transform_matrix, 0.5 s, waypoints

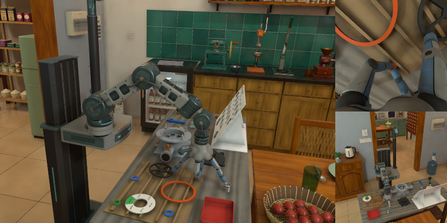R 608 -112 25, 0 0 -100, -2 100 0, 7, tips 0 -12 156, 111 0 149, 0 14 156, -110 0 150. Base. Camera 816 -1187 705, -30 89 -34, 94 33 3
matrix: -1.000 -0.017 -0.005 0.608 -0.017 1.000 -0.004 -0.112 0.005 -0.004 -1.000 0.025; gripper: 0.007; thumb: 0.000 -0.012 0.156; index: 0.111 0.000 0.149; middle: 0.000 0.014 0.156; ring: -0.110 0.000 0.150
base: 0.000 0.000 0.000

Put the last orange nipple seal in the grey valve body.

matrix: -1.000 -0.016 -0.004 0.608 -0.016 1.000 -0.004 -0.112 0.004 -0.004 -1.000 0.059; gripper: 0.000; thumb: 0.000 -0.006 0.153; index: 0.109 0.000 0.150; middle: 0.000 0.004 0.151; ring: -0.099 0.000 0.155
